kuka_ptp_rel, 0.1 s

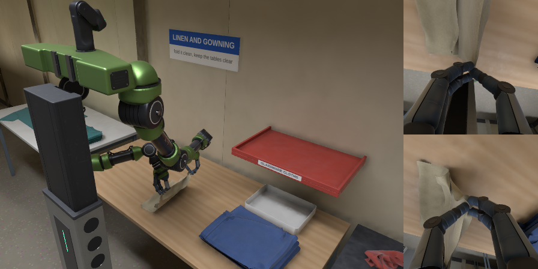R joints -17 30 60 38 -97 79, 586 2 161, 2 -2 -100, 50 -87 3, 0, tips 0 -11 144, 12 3 146, -12 1 146. L joints -34 -13 113 31 -74 127, 334 -14 162, 1 0 -100, 8 -100 0, 0, tips 0 7 143, 12 -3 146, -12 -3 145. Torso joints 776. Base. Camera -524 -1007 1107, 69 58 -43, 65 -76 1

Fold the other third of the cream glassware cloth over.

R: PTP_REL {A1 -0.03, A2 0.15, A3 -0.95, A4 -0.05, A5 0.65, A6 -0.47}
R: GRIP(0.3)
L: PTP_REL {A1 0.03, A2 -0.04, A3 -0.63, A4 0.12, A5 0.56, A6 -0.39}
SET_torso({t1 8.3})
